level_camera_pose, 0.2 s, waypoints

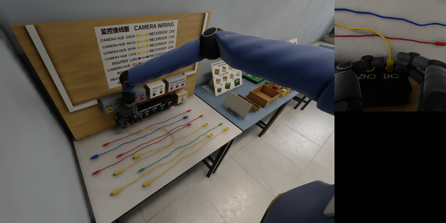R -215 759 679, -11 99 0, -82 -9 -57, 25, tips 0 -24 158, 15 23 160, -15 23 160. Base. Camera 822, 4 68 74, 100 -6 0
R446690420489599500418491443025t500500500i500500500m500500500 B500500500

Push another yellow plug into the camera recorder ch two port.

R451684420489599501417491445024m500499500
